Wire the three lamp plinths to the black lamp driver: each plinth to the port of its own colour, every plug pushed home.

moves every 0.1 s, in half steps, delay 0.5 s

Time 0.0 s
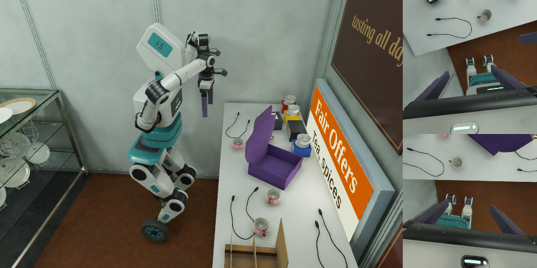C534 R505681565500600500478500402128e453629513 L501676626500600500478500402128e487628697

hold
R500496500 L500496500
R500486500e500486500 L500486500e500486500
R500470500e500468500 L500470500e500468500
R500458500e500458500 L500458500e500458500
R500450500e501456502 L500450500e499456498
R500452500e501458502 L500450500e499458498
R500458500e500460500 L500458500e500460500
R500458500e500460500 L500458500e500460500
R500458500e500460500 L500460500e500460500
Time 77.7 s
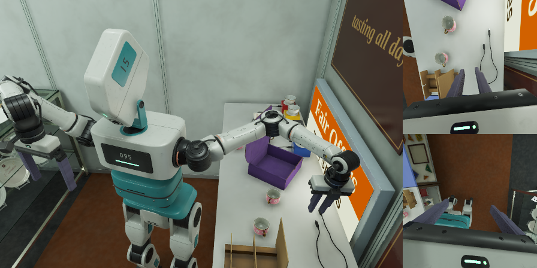C534 R386651402500600500406500533128e340599460 L603707419492599514600509498032e566644472

L541582543498502494500e498534517
L542584540498502494500e498538515
L540586539498502494500e499536511
L533586539498500494500e497536511
L526580536498500494500
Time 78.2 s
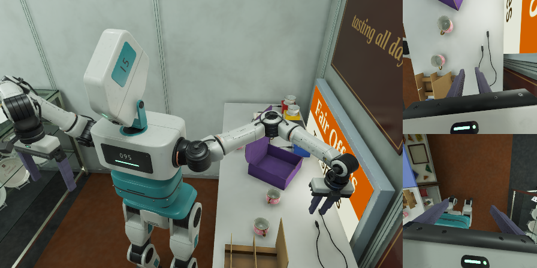C534 R385651402500600500406500533128e340599460 L606714423493599514600507498032e566646474

L522570533
L517552524499502496500
L512536515
L505518509
hold
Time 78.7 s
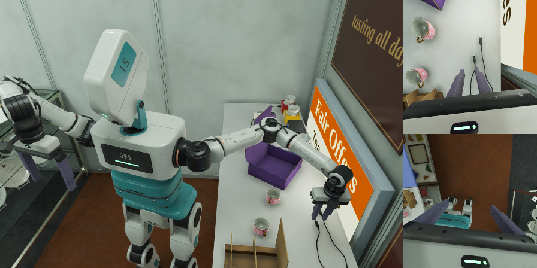C534 R385651402500600500406500533128e340599460 L617738434498599513600503496032e566656477

hold
hold
hold
L502512499500500500490
L501522498500498500500
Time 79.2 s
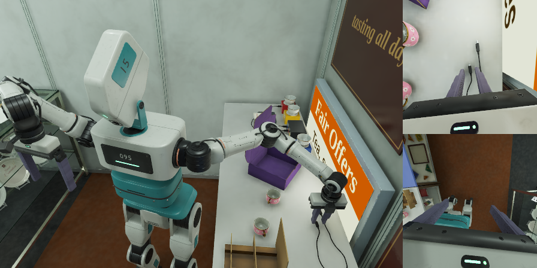C534 R385651402500600500406500533128e340599460 L621751440500599512600500495032e565661478

L501526498
L500522500
L500514500
L500506500e497508503
L500502500e495510505
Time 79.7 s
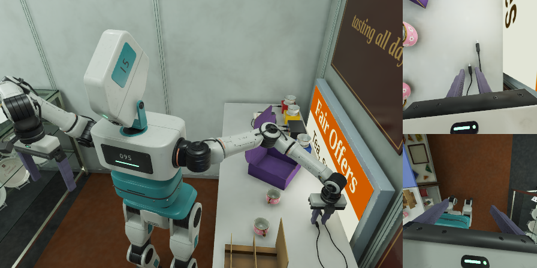C534 R385651402500600500406500533128e340599460 L621753440500599512600500496032e565662478

Le500502500
hold
L500500500500500500478
hold
hold
